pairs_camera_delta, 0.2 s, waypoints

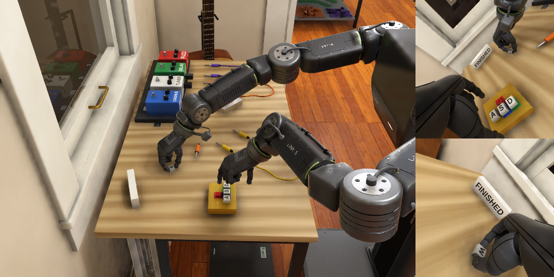R -111 86 1149, 1 78 63, -88 30 -35, 8, tips 13 25 105, 13 55 105, 5 37 62, -8 34 55, -18 33 50. L 72 110 989, 1 78 63, 100 0 -2, 43, tips 13 -3 105, 13 -80 106, 6 -37 62, -8 -34 55, -18 -33 50. Base. Camera 801, -1 -78 -63

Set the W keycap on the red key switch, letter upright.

R: position x=+0 y=+0 z=+1 grip=-5 thumb thumb_x=+0 thumb_y=+3 thumb_z=+0 index index_x=+0 index_y=-2 index_z=+0 middle middle_x=+0 middle_y=+0 middle_z=+0 ring ring_x=+0 ring_y=+0 ring_z=+0 little little_x=+0 little_y=+0 little_z=+0 | L: position x=+7 y=-14 z=-52 rotation rx=+0.0 ry=+0.2 rz=-0.3 grip=+3 thumb thumb_x=+0 thumb_y=+3 thumb_z=+0 index index_x=+0 index_y=+1 index_z=+0 middle middle_x=+0 middle_y=+0 middle_z=+0 ring ring_x=+0 ring_y=+0 ring_z=+0 little little_x=+0 little_y=+0 little_z=+0
